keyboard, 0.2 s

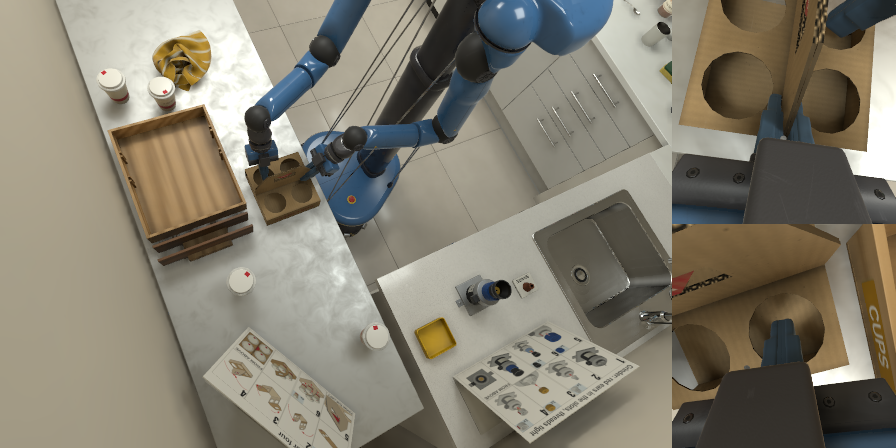R -7 1209 525, 12 92 -37, -95 0 -31, 0. L 124 1195 528, -62 73 -29, -43 0 90, 8. Base. Camera 2145, 18 94 29, 98 -19 0

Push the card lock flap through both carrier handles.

R> d1 r38 w14 k1 e11 l2 L> x2
